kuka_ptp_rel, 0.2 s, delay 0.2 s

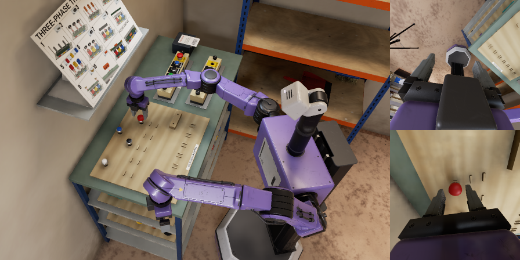R joints 94 51 87 52 -51 -112 -23, 611 -471 75, 0 0 -100, -87 49 0, 50. L joints 148 5 24 61 20 -111 55, 564 161 320, 0 0 -100, 0 -100 0, 94. Torso joints 724. Base. Camera 569 610 1397, -13 -58 -81, -98 18 3

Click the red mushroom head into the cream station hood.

R: PTP_REL {A1 -0.58, A2 -0.18, A3 -0.45, A4 -0.19, A5 -0.39, A6 1.32, A7 -0.66}
L: PTP_REL {A1 0.08, A2 0.05, A3 -0.01, A4 0.12, A5 -0.03, A6 0.06, A7 -0.03}
